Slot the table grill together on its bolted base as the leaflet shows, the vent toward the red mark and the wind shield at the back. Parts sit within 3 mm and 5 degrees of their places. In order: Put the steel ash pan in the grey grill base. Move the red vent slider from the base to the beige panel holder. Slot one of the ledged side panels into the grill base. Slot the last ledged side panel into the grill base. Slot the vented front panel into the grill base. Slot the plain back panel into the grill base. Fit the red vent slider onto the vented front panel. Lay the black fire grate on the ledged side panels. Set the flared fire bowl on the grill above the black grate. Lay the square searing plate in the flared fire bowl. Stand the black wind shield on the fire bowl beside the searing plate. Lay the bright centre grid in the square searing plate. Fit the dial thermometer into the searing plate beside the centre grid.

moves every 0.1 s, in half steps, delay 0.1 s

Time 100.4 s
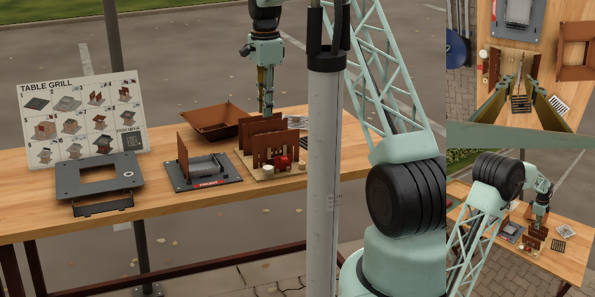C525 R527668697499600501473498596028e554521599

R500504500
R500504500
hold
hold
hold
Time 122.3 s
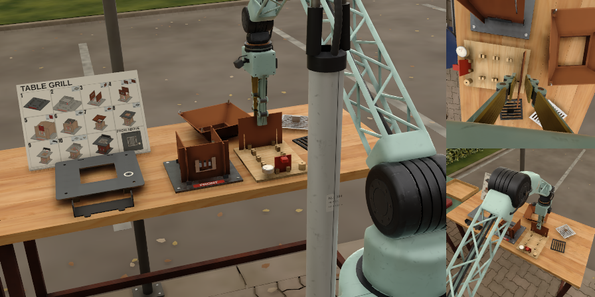C525 R523681710500600500473500596026e549537612

hold
hold
hold
hold
hold
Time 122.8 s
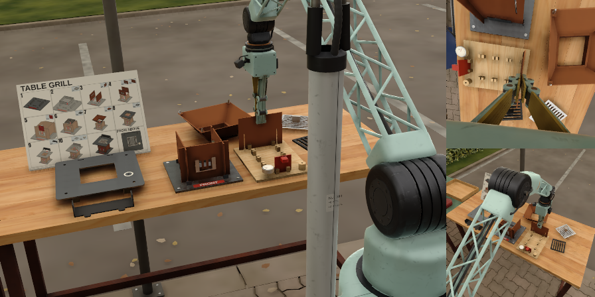C525 R523681711499600500473500596003e550537612

hold
R500480500
R500456500
R497432499
R492422497
R478414490499500498500
R463404481
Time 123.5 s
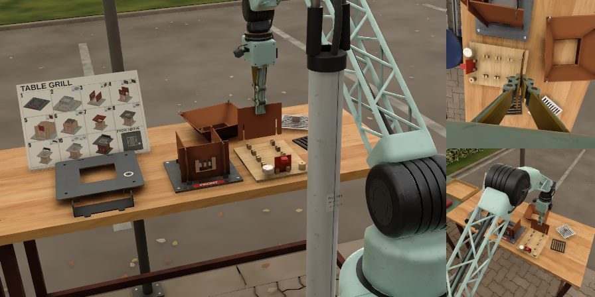C525 R523670710499600501473499596003e551532608

R445408474
R432416469
R423428464
R417436462
R412446460
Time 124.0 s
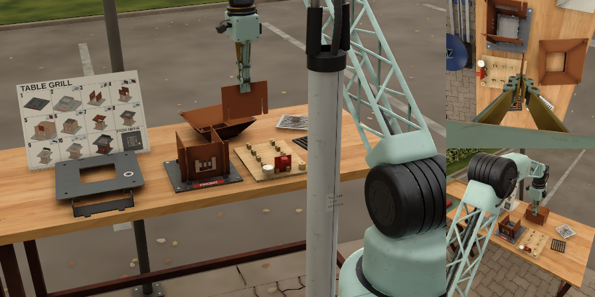C525 R511650705500600501473499596003e544523598

R408454460
R403462455
R403474455
R403490455
R406506457
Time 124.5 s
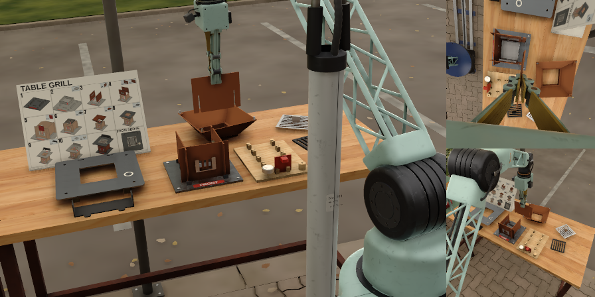C525 R485637693501600501473500596003e533520590

R425526465
R450542476
R478540490
R492530497
R502518499
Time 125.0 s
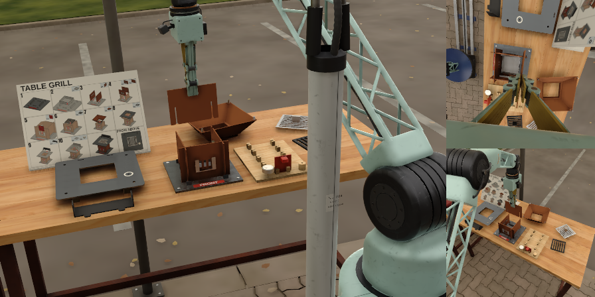C525 R468644685501600500473500596003e523523588

R502514499
R500508500
R500504500
R500502500
hold
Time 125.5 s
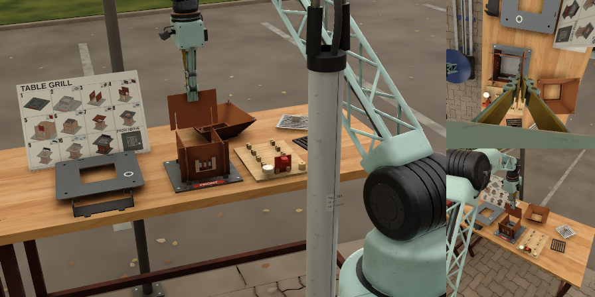C525 R468648685500600500473500596003e523524589

R500498500
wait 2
R500506500498500501500
R500514500
R501522502
R502520499
